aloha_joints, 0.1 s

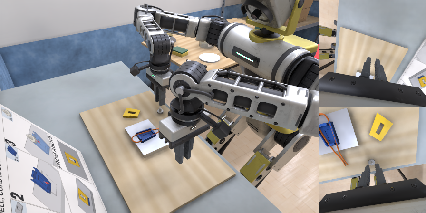R joints 101 39 -93 119 -81 89 -105, 361 -114 67, 0 0 -100, 8 -100 0, 16. L joints 114 43 -103 99 108 -90 154, 447 185 119, 0 0 -100, 99 15 0, 13. Torso joints 276. Base. Camera 667 510 555, -35 -72 -60, -90 44 -1
[1.987, 0.743, -1.806, 1.733, 1.877, -1.575, 2.679, 0.12, 1.762, 0.680, -1.621, 2.076, -1.408, 1.561, -1.830, 0.15, 0.276, 0.000, 0.000, 0.000]

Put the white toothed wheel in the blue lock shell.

[1.987, 0.742, -1.806, 1.732, 1.876, -1.575, 2.679, 0.12, 1.745, 0.673, -1.631, 2.076, -1.429, 1.548, -1.825, 0.24, 0.276, 0.000, 0.000, 0.000]
